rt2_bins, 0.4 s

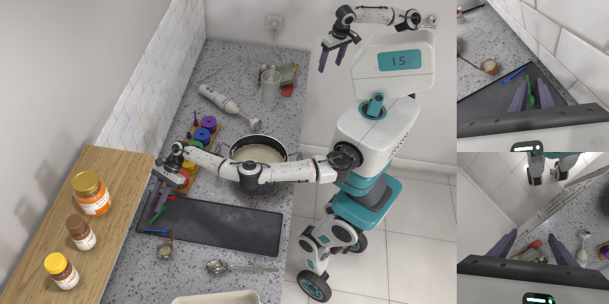R 372 -215 1194, 7 -2 -100, 32 95 0, 85. L 546 705 959, -5 71 -71, 100 8 1, 26. Base. Camera -235 1132 2320, 42 -47 -77, -75 -66 -1

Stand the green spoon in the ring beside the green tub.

0 128 128 128 128 128 128 86 119 125 122 125 129 131 223 128 128 128
